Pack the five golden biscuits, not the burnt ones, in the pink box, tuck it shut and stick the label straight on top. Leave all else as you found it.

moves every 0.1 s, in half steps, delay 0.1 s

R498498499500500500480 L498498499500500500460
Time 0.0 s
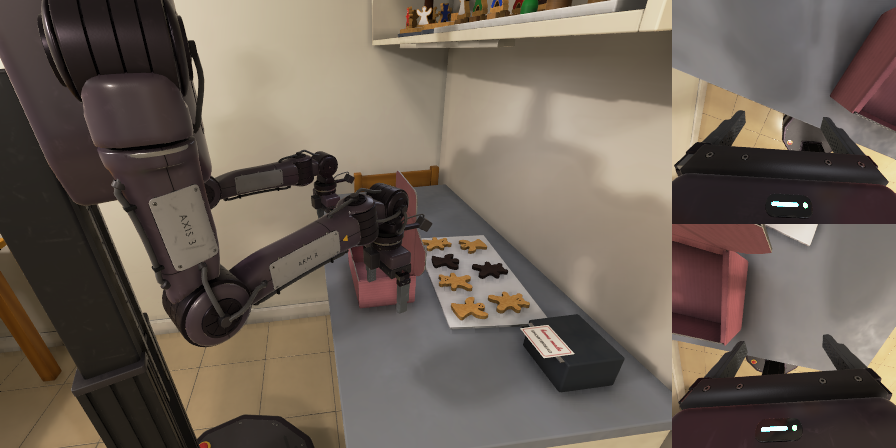C527 R519625401500600500542500409110e452575341 L486634497500600500542500409110e410575447

R491502491502498494500 L496498492505502496460
R481504482503496485500 L491496481512504489460
R469506471503496475500 L482492470520506485500
R462508463504494466500 L477488459525510481460
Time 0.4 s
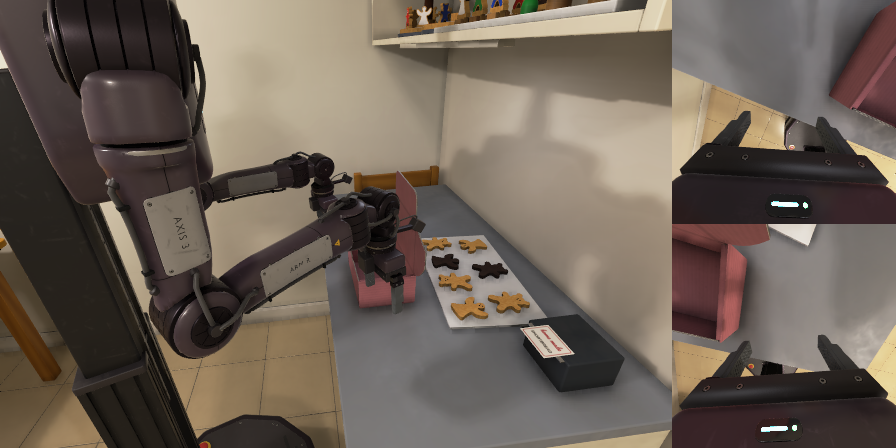C527 R516626398511599501544496410090e448575331 L484634494507599509540505408080e401575446

R459512454505492465500 L474486450528512478460
R459512447505490465500 L472486446528514478464
R471512433504488463500e577424363 L463486445528516481500
R491514413501488467500e584410385 L454484443527518482500
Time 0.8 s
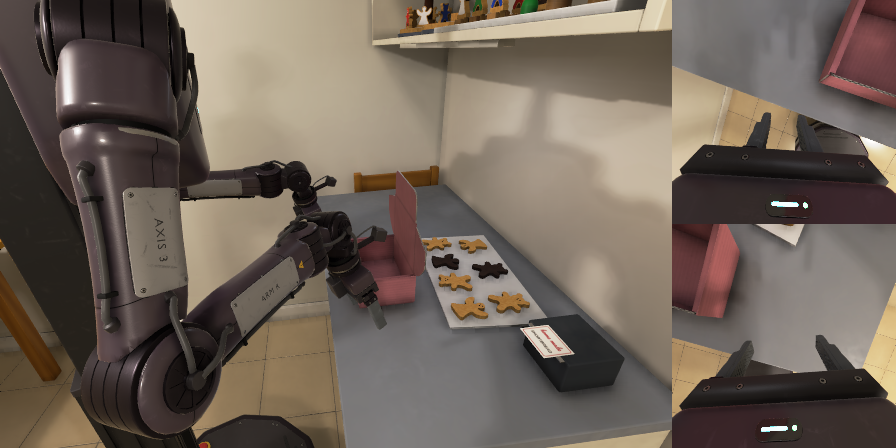C527 R508628389534594506548488413090e454567307 L479631484522594526533518407031e381572450

R518510405501488471500e559414409 L432484457525522486500
R544504406499488477500e528424429 L409482483522524489500
R562500412497488483500e516430443 L404480518516526494500
R574494420495488489500 L414478552510528500500
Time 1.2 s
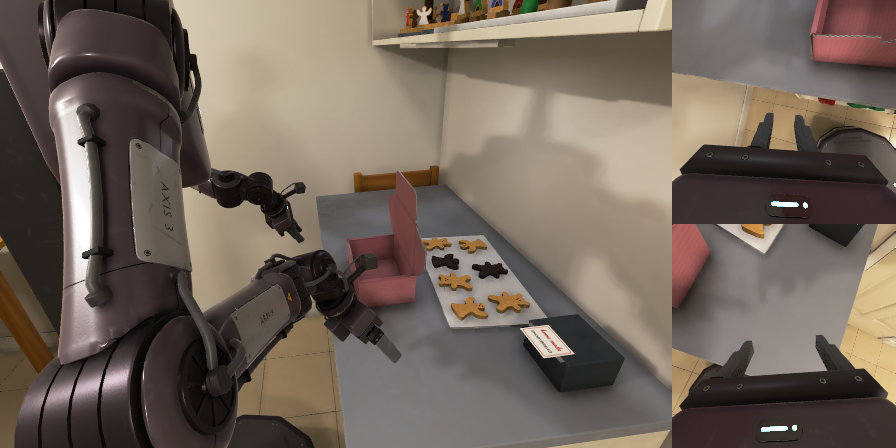C527 R517630366553584511553477418090e468545282 L460626479538585537518533407030e359549480

R576494434494488498500 L443478570502528504500e457384565
R575494445494488505500 L475476573497528508500e499388585
R575492453493490510500 L499474570493528510500e529404584
R578490459493490517500 L524474556488526514500e546442567
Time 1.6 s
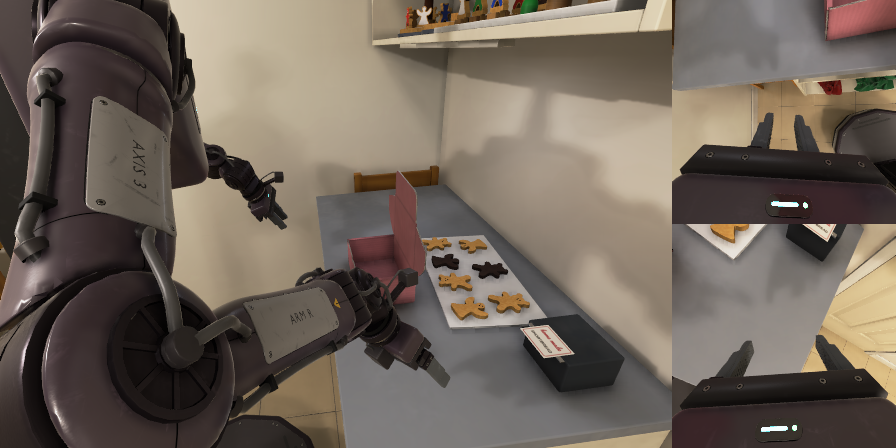C527 R533629353550586511560475424090e472535277 L453621494541587528495532405030e356525496

R581486462493488524500 L540472543484526516500e551482546
R575482467492488529500 L546470535482524515500
R567482474493490531500 L544474524481524513500
R562482482493490534500 L542478517478524514500
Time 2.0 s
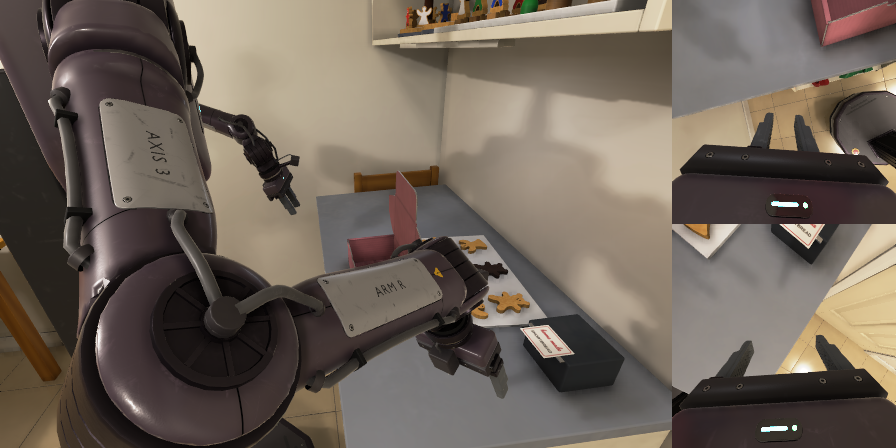C527 R549626347534593510569482430090e478537281 L462616502536593511477520405030e364523503

R556480490495490535500 L541480514476524513500
R542482496495490531500 L536482511480520511500
R528486498495492524500e561498555 L528484505485516507500
R515490496496496512500e540492533 L513488502492510504500
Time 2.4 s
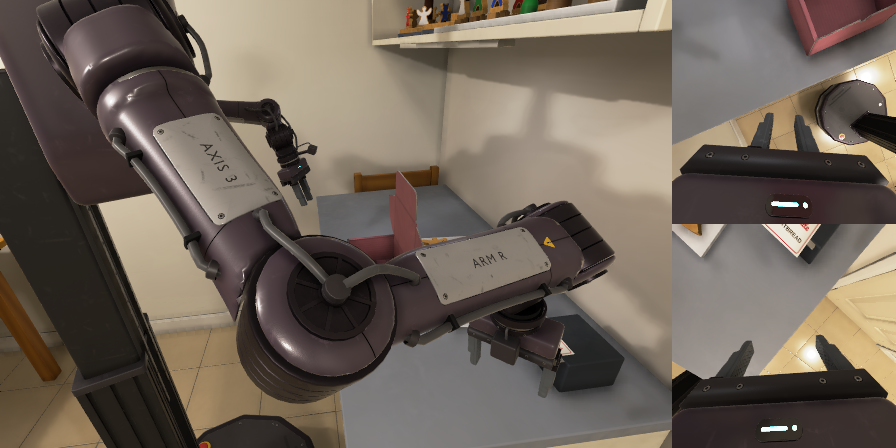C527 R562622345508599509577499436090e495543298 L472612505528595489459501409030e379535505

Re517496514 L501494498
hold
R495498497500500500500
hold
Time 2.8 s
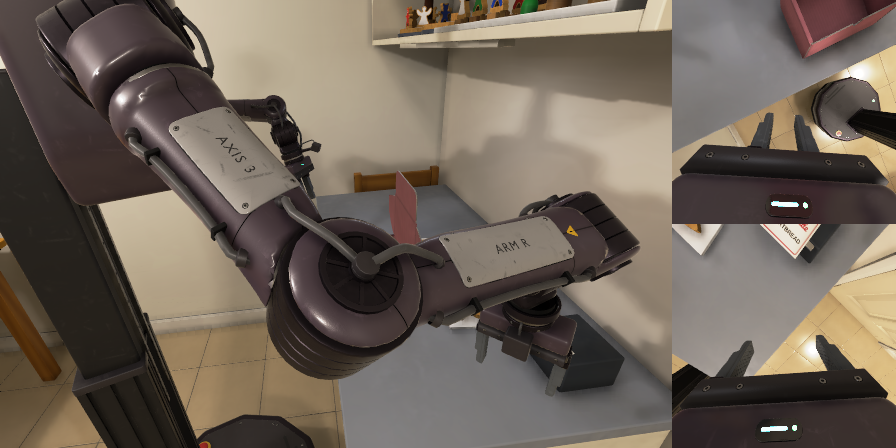C527 R562621345507599508577500436090e497542299 L472611504527596488458500409030e381535505

hold
L499500502 E489490
E467469
E445449
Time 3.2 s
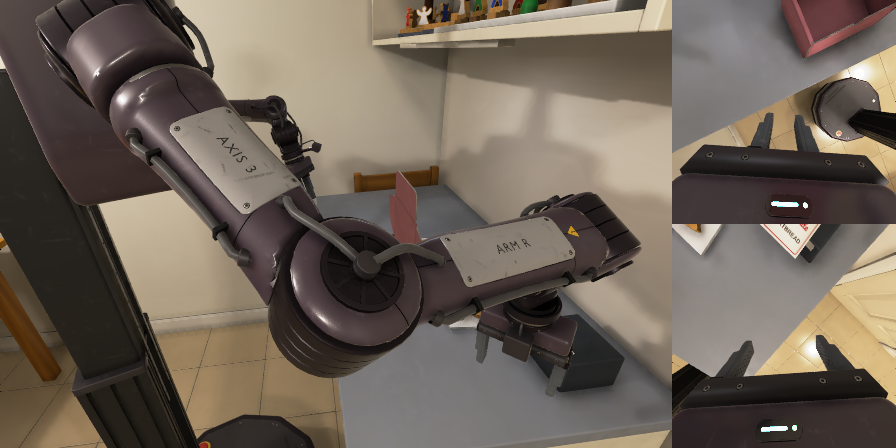C527 R563621345506600508577500436090e497542299 L472611505527596488458500409030e381535505

E438443
E453456
hold
hold
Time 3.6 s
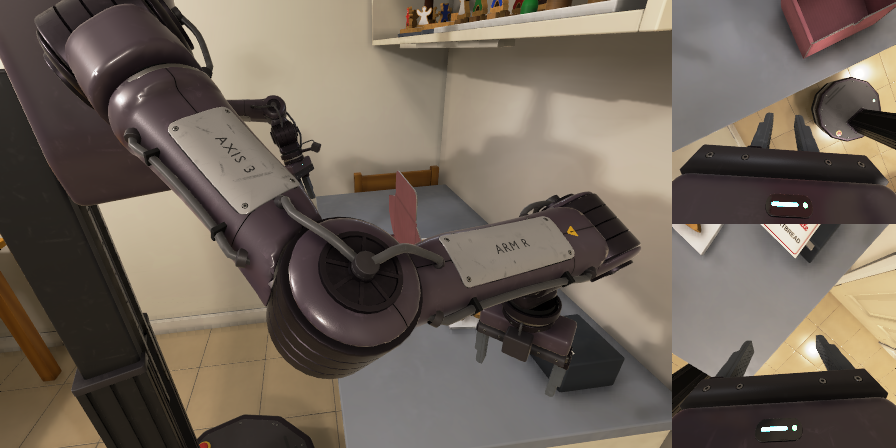C527 R562621345506599508577500436090e497542299 L472611505527596488458500409030e381535505

hold
hold
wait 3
B503503503
B509510510
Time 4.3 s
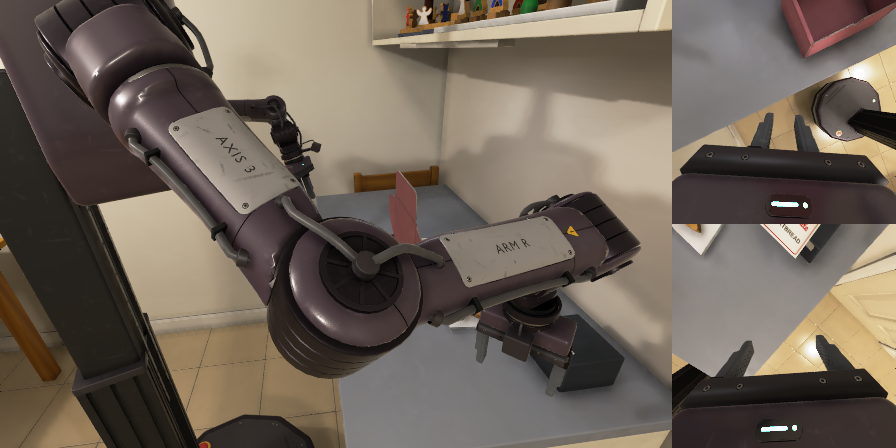C527 R563621345506599508577500436090e497542300 L472611505527596488458500409030e380535506

B516519519
R500498511 B523527527
B529534534
L499502508498500499500 B533540540
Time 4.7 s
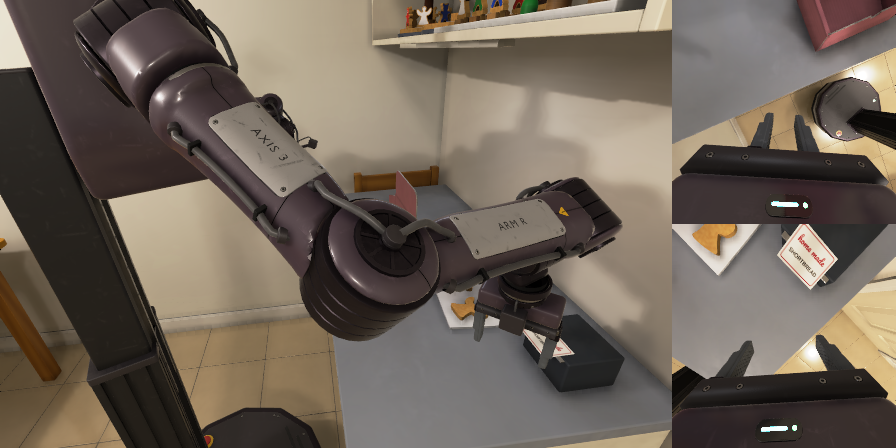C527 R568621366506599509581500442090e508542322 L467611520527596490464501407030e375536517

L497500501 B537545545
B539548548
B540550549
B541550550
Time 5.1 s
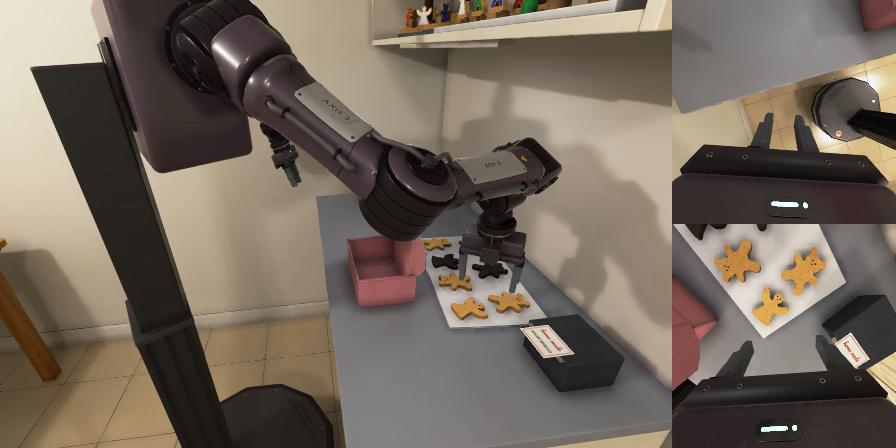C527 R574622409505599509588500452090e518542351 L456611549529596493476500403030e366535532

B540549549
B538546546
B535542542
B531537537
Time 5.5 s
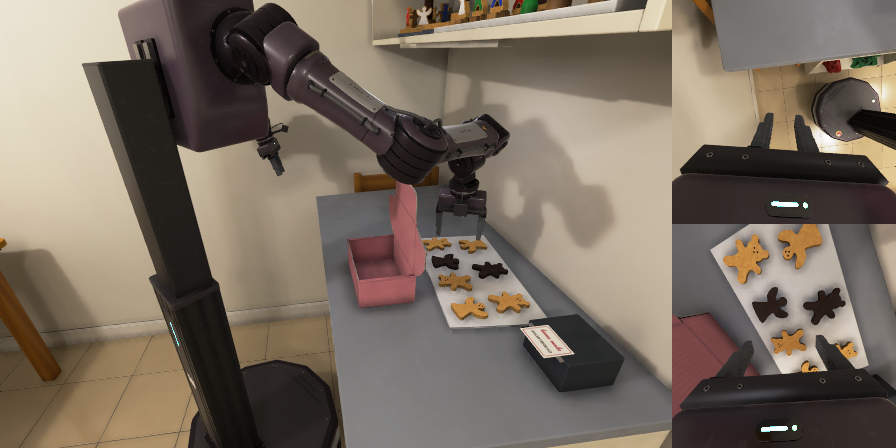C527 R574621467503600509594500467090e529542405 L434611585530596498492500400030e346535554

B525531531
B519523524
B512514515
B506506506
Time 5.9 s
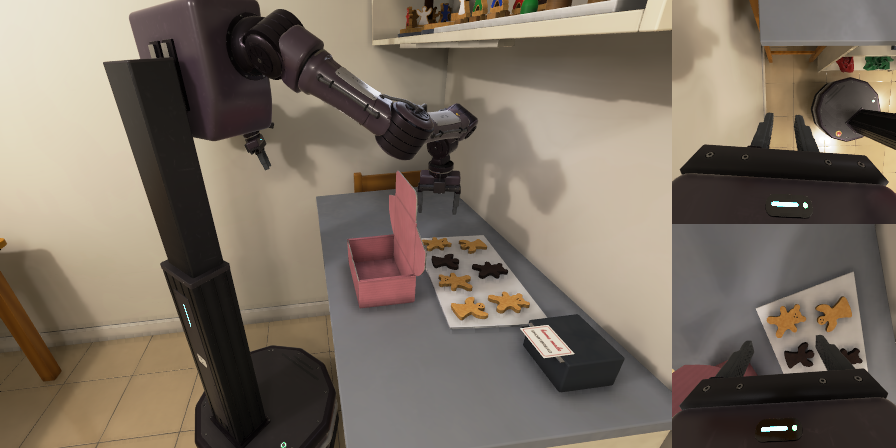C527 R570621497503600509597500476090e531542427 L420611602530595500501500400030e336535562

L503494492
hold
hold
hold
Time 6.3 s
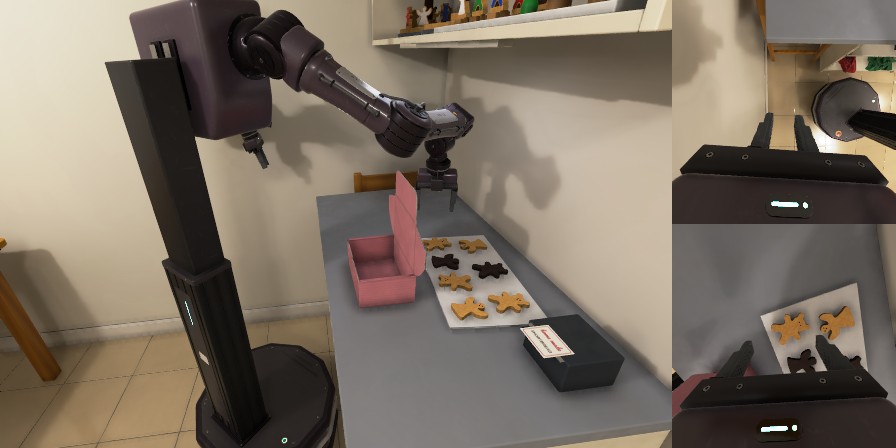C527 R570621497502599510597500476090e531542428 L420611602530596501501500400030e337535563

hold
hold
hold
hold
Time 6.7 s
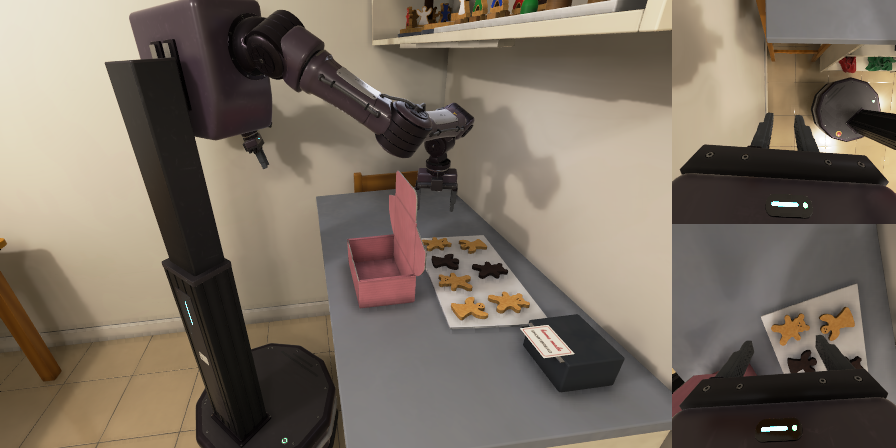C527 R570621498502600510597500476090e531542428 L419611603530595500502500400030e337535563

hold
R514508492504504496471
R528518486510510493500
R545526477514516492500
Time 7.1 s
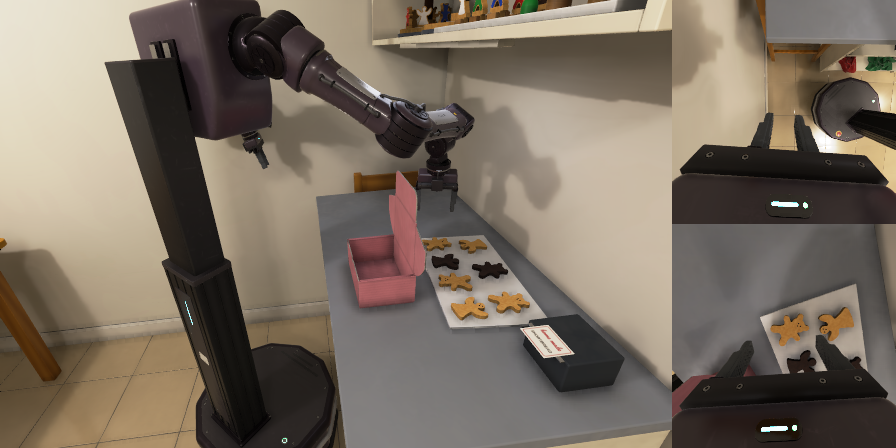C527 R571622497504599511597499475090e531542427 L419611602530596501502500400030e337535563

R561528473516522490500
R571530469513526493500
R572534468510526496500
R564542473507526499500
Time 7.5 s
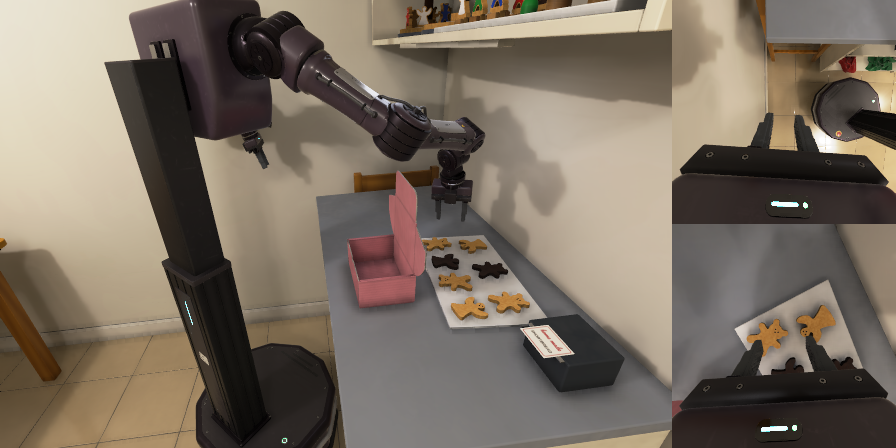C527 R586630491512597520590497457061e529543424 L419611602530595501502500400030e337535563

R551546477504526501500
R528544483501520504500
R511534492500510503500
R501518496
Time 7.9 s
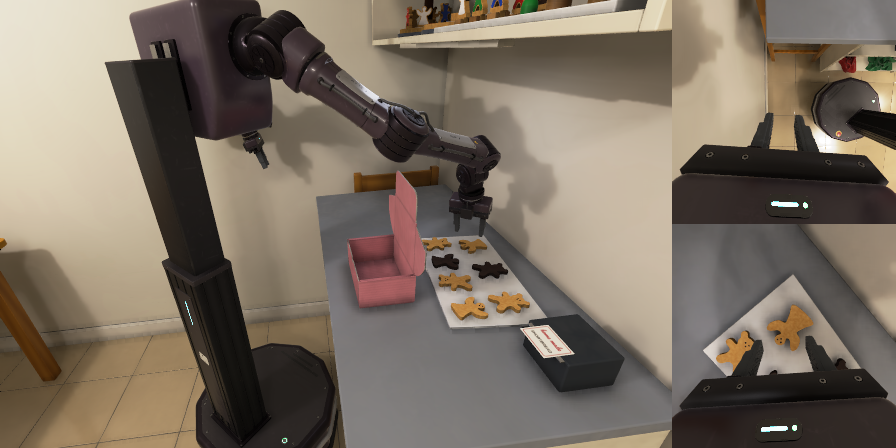C527 R596640487514597520582500443061e530545432 L420611603530596501502500400030e337535563

hold
hold
hold
hold
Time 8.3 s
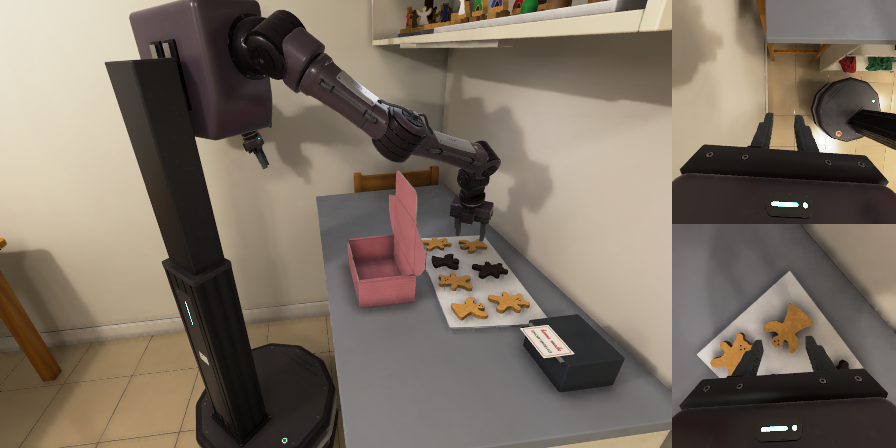C527 R596641486514597520582500443061e529545432 L419611602530596501502500400030e337535563

hold
hold
R497496500
hold
R497496497500502500500
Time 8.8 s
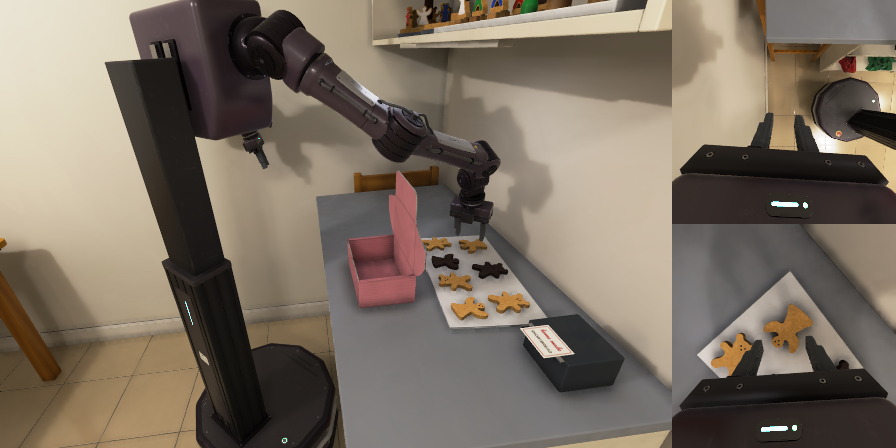C527 R596641487514597520582500443061e529545432 L420611602530596501502500400030e337535563

R497498497
hold
R497500500
R499514499
R500528497
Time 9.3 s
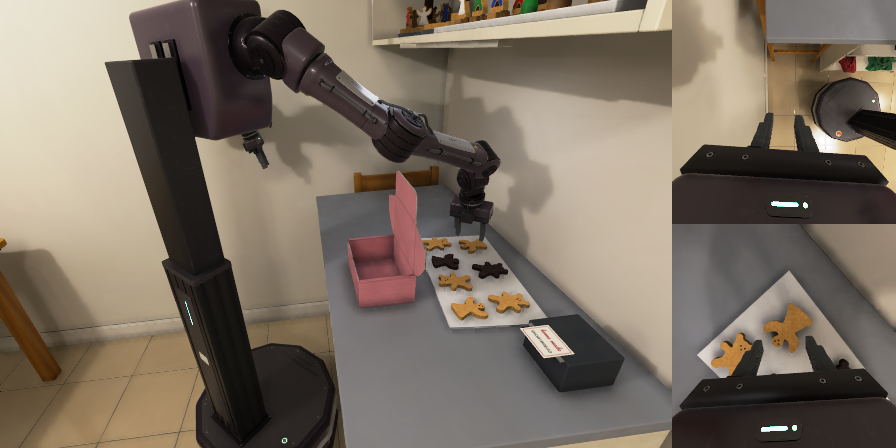C527 R596641486514597520582500442061e529546433 L420611602530596501502500400030e337535563

R499532499
R499526499
R497524497
R499520496
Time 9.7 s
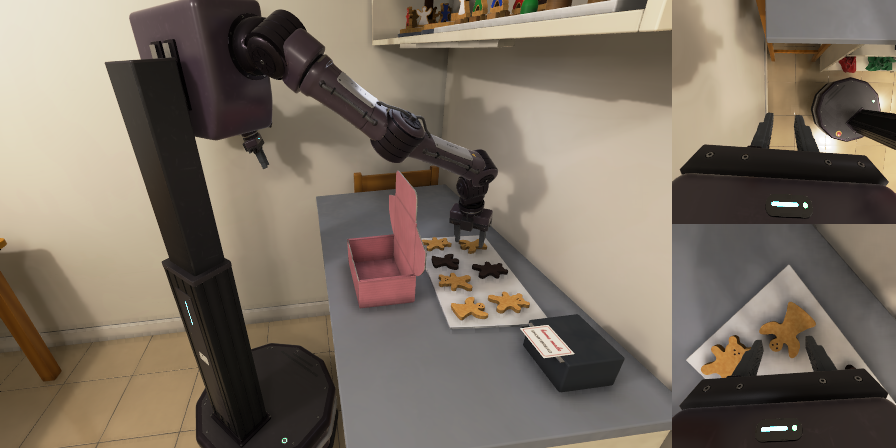C527 R596648486514597520582500442061e529547438 L420611603530596501502500400030e337535563

R499510499
hold
hold
R496498499500500500497
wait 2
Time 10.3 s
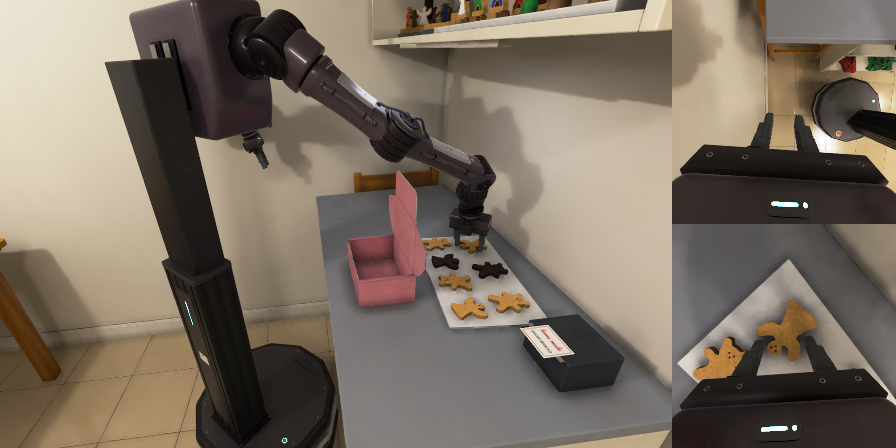C527 R596651486514597520582500442061e529548439 L419611602530596501502500400030e337535563

hold
hold
R497498497500500500497
hold
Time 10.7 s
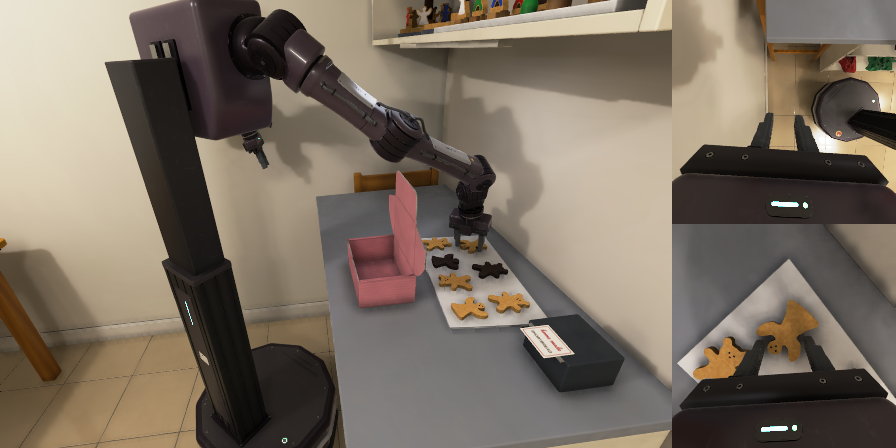C527 R596651486514597520582500442055e529548439 L419611603530596501502500400030e337535563

R499498499500500500497
hold
R497498500500500500497
hold
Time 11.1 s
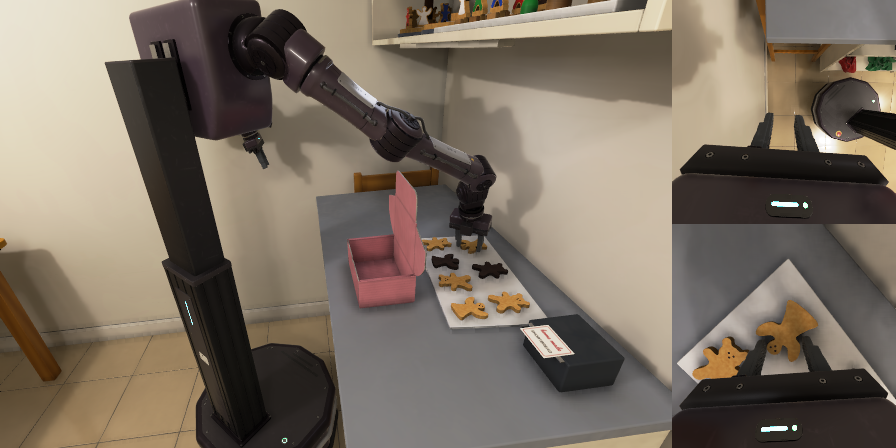C527 R597651486514597520582500442049e529547440 L420611603530596501502500400030e337535563

R497498497501500499497
hold
R497498497500500500497
hold
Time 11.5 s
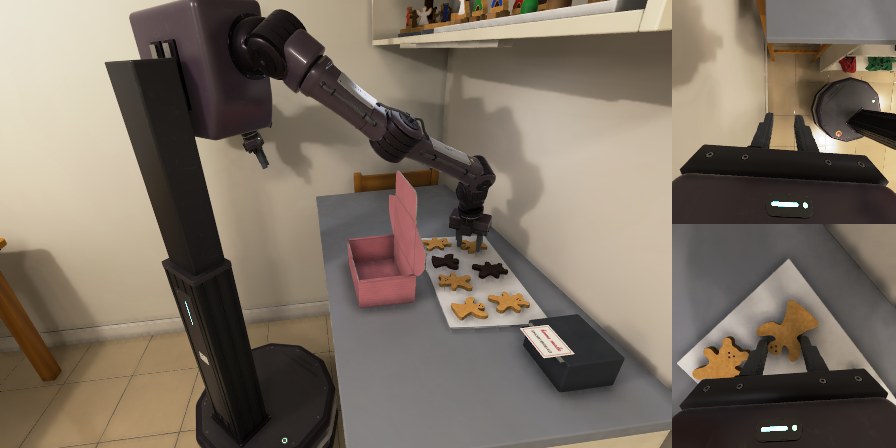C527 R596651486514597520582500442048e529548439 L419611602530596501502500400030e337535563

hold
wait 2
R494478503
R490456510
R476440524
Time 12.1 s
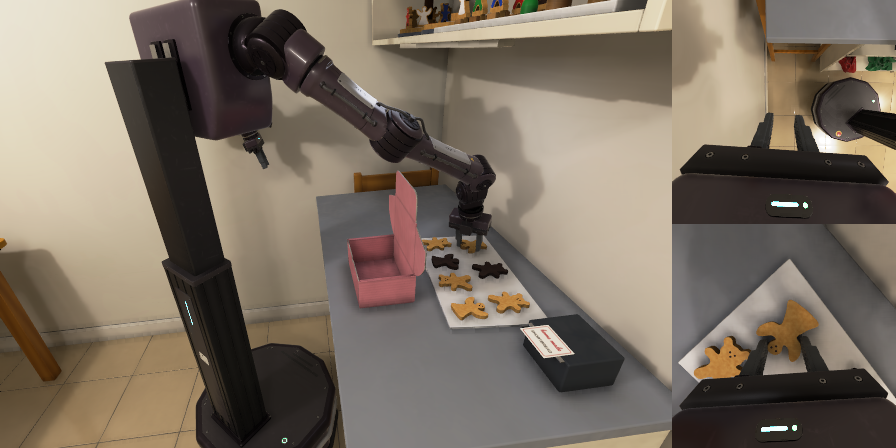C527 R596648487514597520582500442047e529547435 L420611603530596501502500400030e337535563

R459434541501504501500
R449442551504516504500
R443454556506528506500
R435464562507534510500
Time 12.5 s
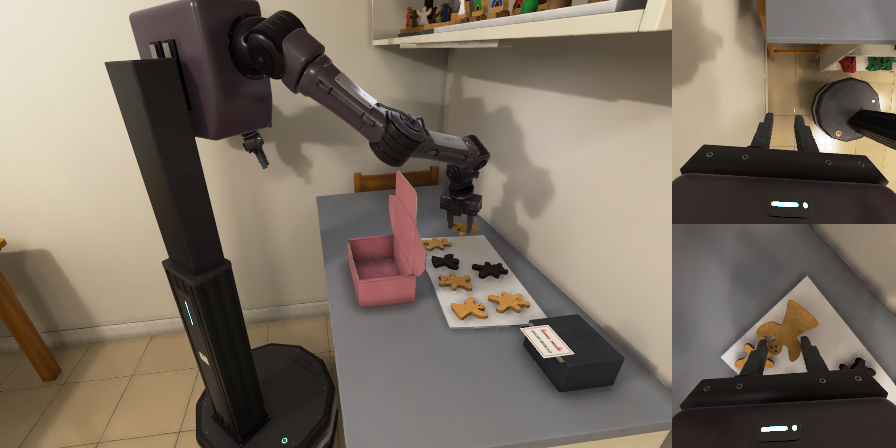C527 R587635496514597520576503435047e527548429 L419611602530596501502500400030e337535563

R429468565508534511500
R424470565508532508500
R418474562507528507500
R412476559506524508500
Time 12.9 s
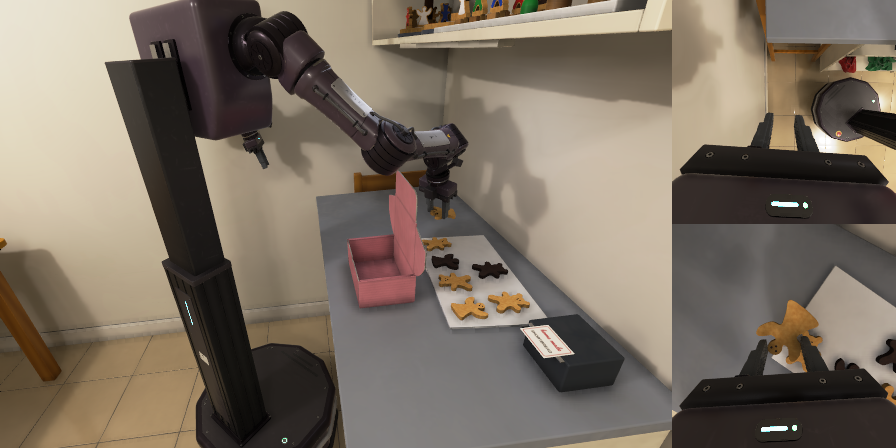C527 R571629511513597523557511419047e521554431 L420611603530596501502500400030e337535563

R408480552506520508500
R402482541506516506500
R397484524503512506500e472522500
R397484501501508504500
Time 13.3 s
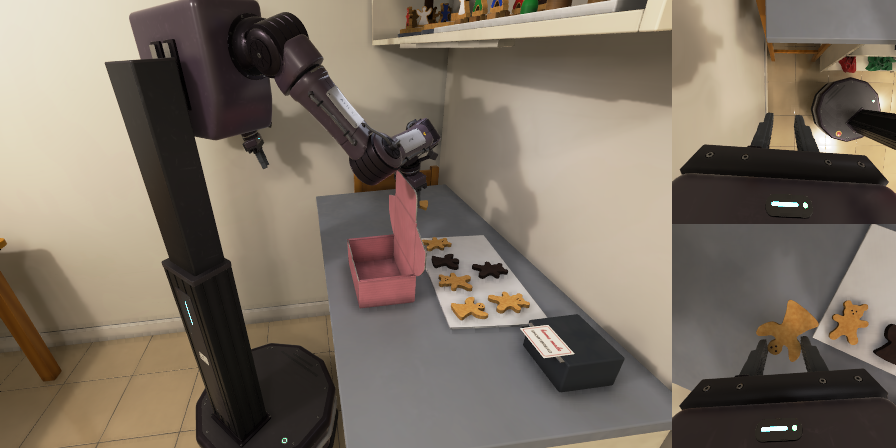C527 R550624521512596524544517412047e515560433 L419611603530596500502500400030e337535563

R398484480503502503500
R404486457503498503500
R414484439501494501500
R429482424500488500500
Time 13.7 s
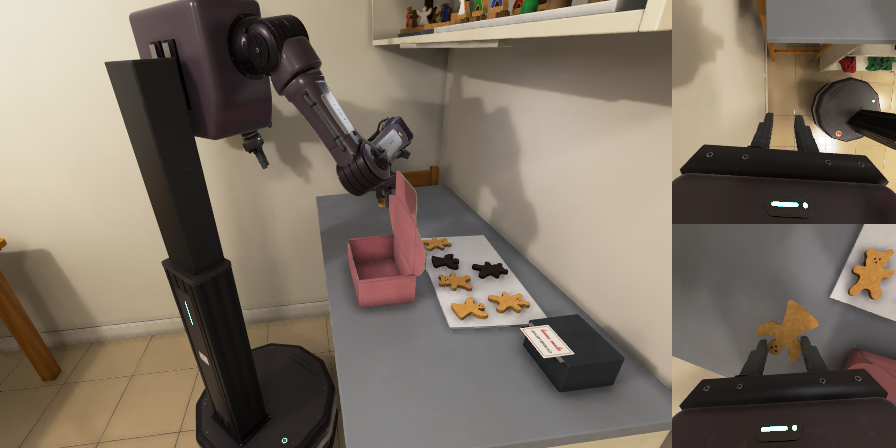C527 R529621516510596526543519412047e508561421 L419611603530595500502500400030e337535563

R441482412499484499500
R456478405499480499500
R470474400497476497500
R485476400497472497500
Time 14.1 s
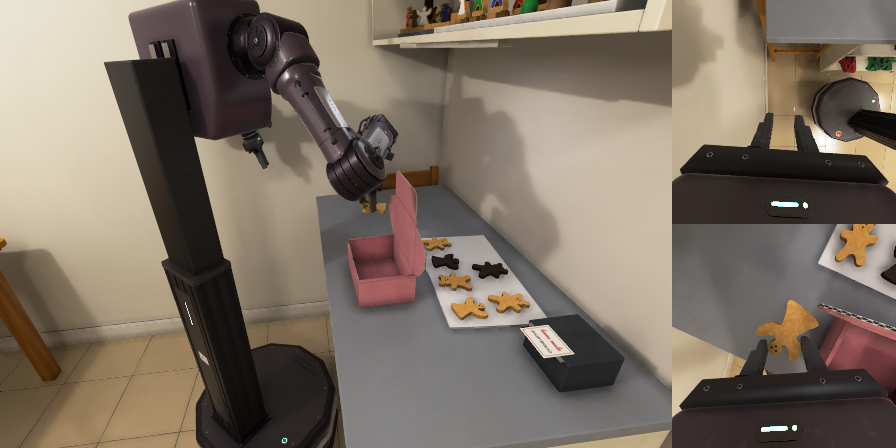C527 R517616496508596526555518418047e506550400 L419611603530595500502500400030e337535563

R494480404499470496500e479418417
R503494409497466494500e446444426
R510514411496464493500e436456439
R511536424496464493500
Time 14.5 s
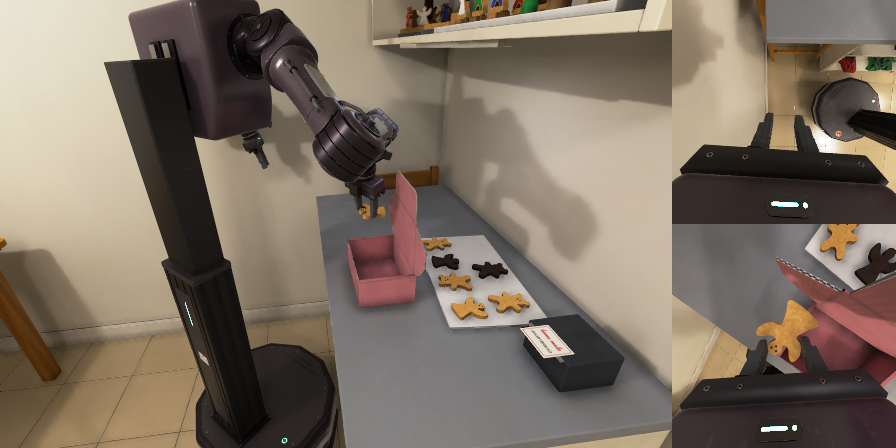C527 R516613478506596526571514431047e500537386 L419611602530595500502500400030e337535563

R513552442497464492500
R511562460497464492500
R509566472497464492500
R506564480497464492500
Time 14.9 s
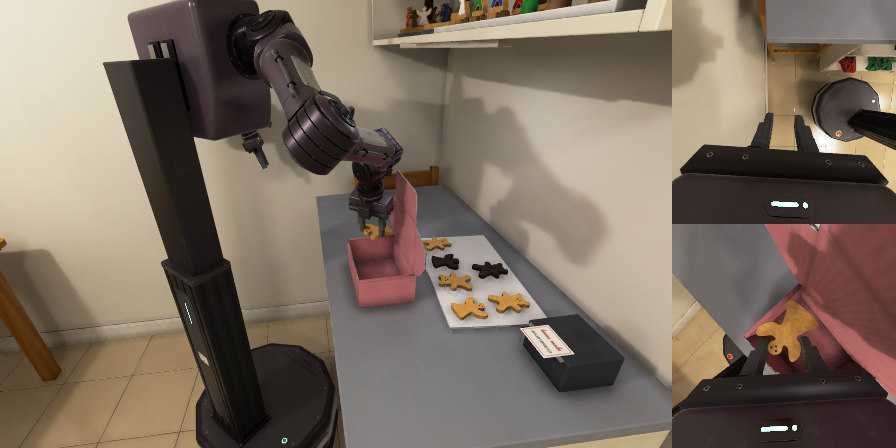C527 R519625465504597525590508456047e493532380 L419611602530595501502500400030e337536563

R503562486497464492500
R500558489499464493500
R500554492499466493500
R500554494499476496500
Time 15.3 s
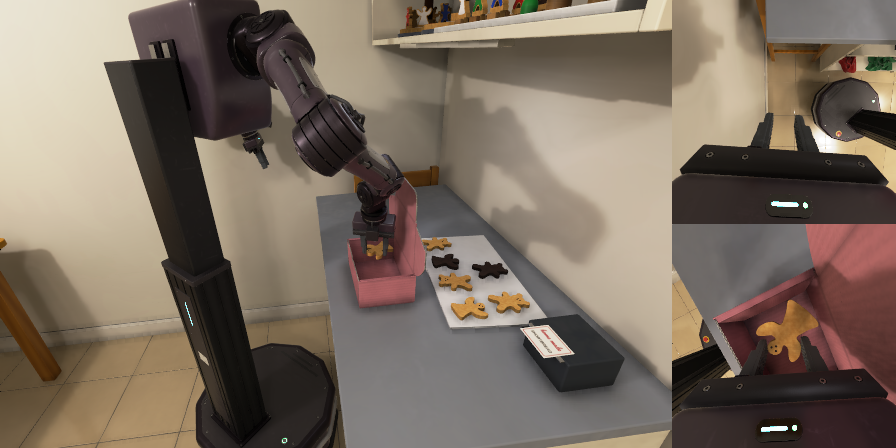C527 R520639462502597524598502482047e497534383 L419611603530596501502500400030e337536563

R499552496500488497500
R499544496
R500534497500500500509
R500520500500500500500
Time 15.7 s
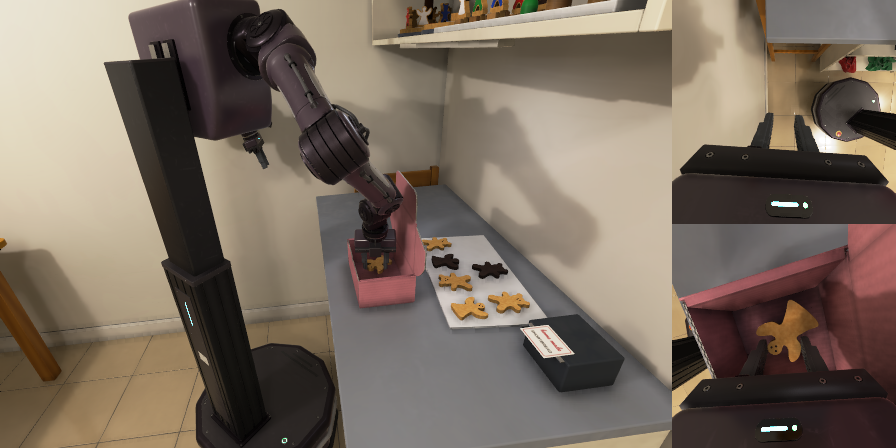C527 R520649461502597524600500491047e496539385 L419611603530596501502500400030e337536563

R499506499
hold
hold
hold
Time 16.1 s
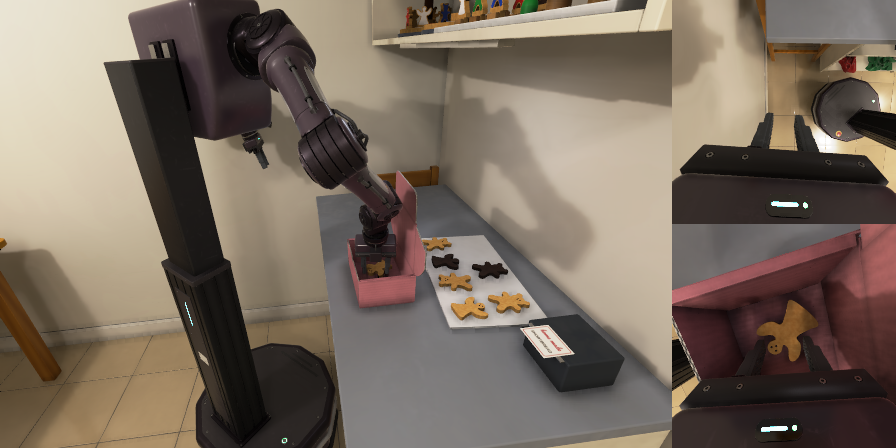C527 R520652461502597524600500491056e496540386 L419611603530596501502500400030e337536563

R499500499
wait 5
R500500497
hold
hold
R500482500
R497460503
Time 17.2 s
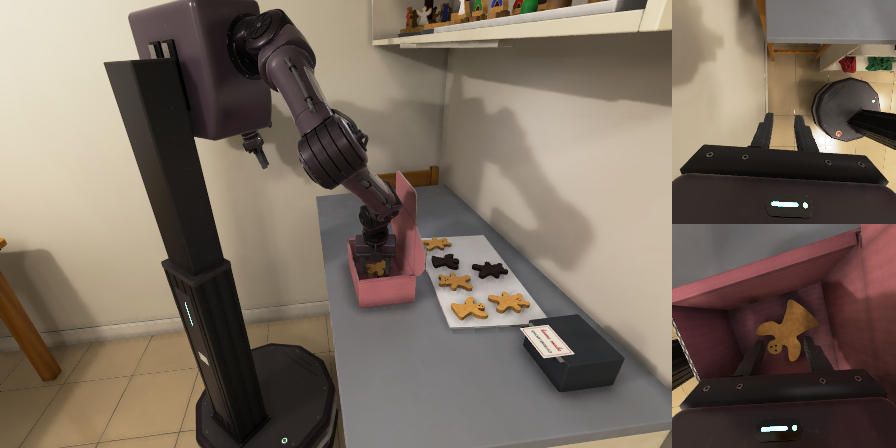C527 R520652461502597524600500491056e496540386 L419611603530596501502500400030e337536563

R496438510
R497422520
R496412535504494496500
R494410548508488492535
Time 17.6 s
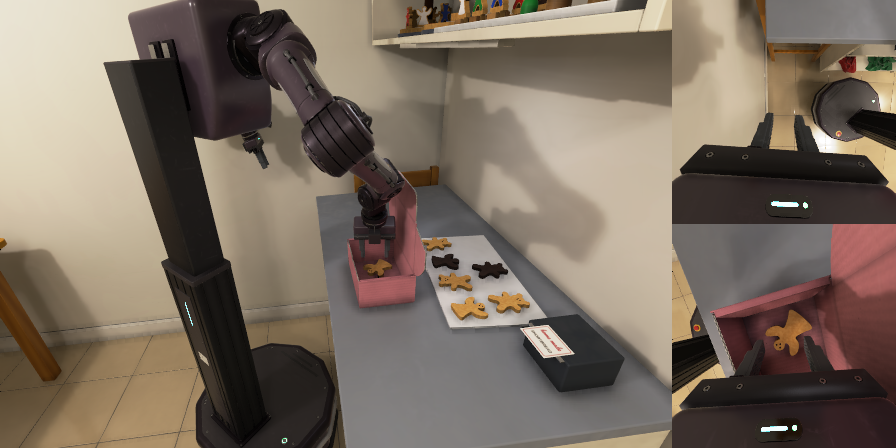C527 R519634466503597526600499493056e499533383 L419611602530596501502500400030e337536563

R496410558511480486500e523472497
R500412565513474482500
R503416574513472482500
R507422578511472483500
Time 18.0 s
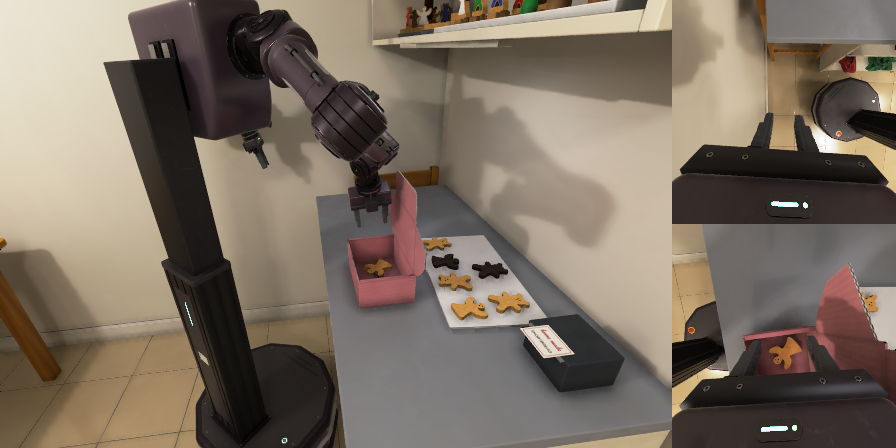C527 R519617479509594534599488507073e503528382 L419611603530595501502500400030e337536563

R514426579509472483500
R524432578504474484500
R541442569501476487500e564514561
R554450559500476489500e545526559
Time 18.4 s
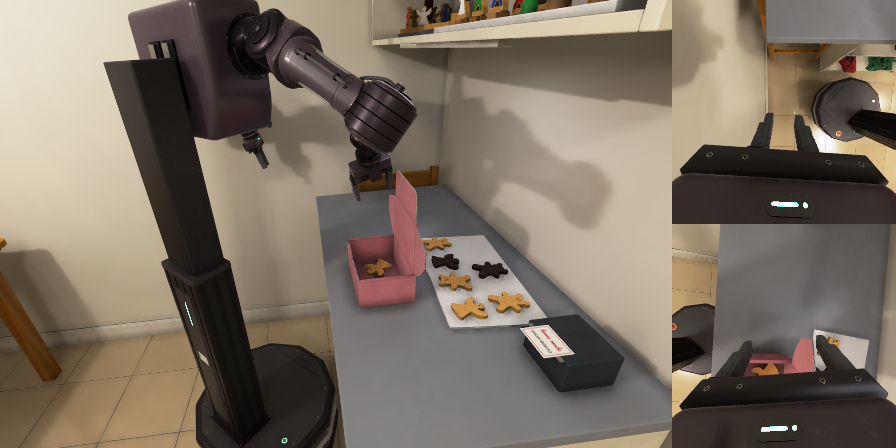C527 R525600498513591541592474529091e518530394 L419611603530596501502500400030e337536563

R568462551499476490500
R586478538496474490500
R598498524493472490500
R602516511490472493500
